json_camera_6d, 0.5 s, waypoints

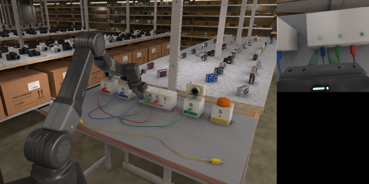R 20 32 1363, 25 70 67, 83 20 -52, 30. Base. Camera 570, 0 -94 -35
{"arm": {"position": [0.020, 0.032, 1.363], "rotation": [0.496, -0.683, 0.537, 0.832, 0.197, -0.518], "gripper": 0.030}, "base": [0.000, 0.000, 0.000]}

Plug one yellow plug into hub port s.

{"arm": {"position": [-0.003, 0.009, 1.325], "rotation": [0.489, -0.686, 0.539, 0.836, 0.194, -0.513], "gripper": 0.030}, "base": [0.000, 0.000, 0.000]}
